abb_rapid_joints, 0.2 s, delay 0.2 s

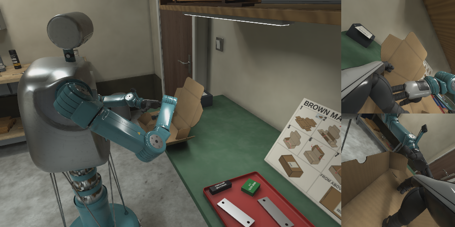R joints 52 18 -58 95 63 -70 -34, 443 21 867, 9 1 -100, -1 100 1, 80, tips 15 -1 124, 21 94 125, 4 94 125. L joints 4 35 -20 114 92 -27 32, 431 85 948, 0 -100 -6, -99 -1 12, 96, tips 15 32 110, 21 -126 110, 6 -127 111. Torso joints 307. Base. Camera 143 -991 1496, 28 84 -46, 94 -34 -5
T_ROB_R: MoveAbsJ [52.5,17.8,-58.2,95.3,63.4,-70.2,-33.6], vmax, fine, tool0;
T_ROB_R: g_MoveTo 79.7;
T_ROB_R: Set_thumb [14.8,-1.0,124.2];
T_ROB_R: Set_index [21.1,93.9,124.8];
T_ROB_R: Set_middle [4.3,93.6,125.1];
T_ROB_L: MoveAbsJ [3.7,34.8,-19.9,114.3,92.4,-26.8,32.4], vmax, fine, tool0;
T_ROB_L: g_MoveTo 96.0;
T_ROB_L: Set_thumb [15.2,32.3,110.3];
T_ROB_L: Set_index [21.3,-125.6,110.4];
T_ROB_L: Set_middle [5.8,-126.9,111.3];
Set_torso [306.8];
Set_base [0.0,0.0,0.0];

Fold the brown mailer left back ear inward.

T_ROB_R: MoveAbsJ [51.7,18.0,-58.4,94.4,63.4,-69.5,-34.7], vmax, fine, tool0;
T_ROB_R: g_MoveTo 77.9;
T_ROB_R: Set_thumb [15.5,0.3,124.5];
T_ROB_R: Set_index [20.7,92.9,125.3];
T_ROB_R: Set_middle [4.3,93.0,125.3];
T_ROB_L: MoveAbsJ [-2.6,28.2,-14.7,112.5,101.9,-30.4,10.6], vmax, fine, tool0;
T_ROB_L: Set_thumb [15.2,33.0,110.1];
T_ROB_L: Set_index [21.4,-125.8,110.3];
T_ROB_L: Set_middle [3.1,-126.0,111.4];
Set_torso [305.6];
Set_base [0.0,0.1,0.0];
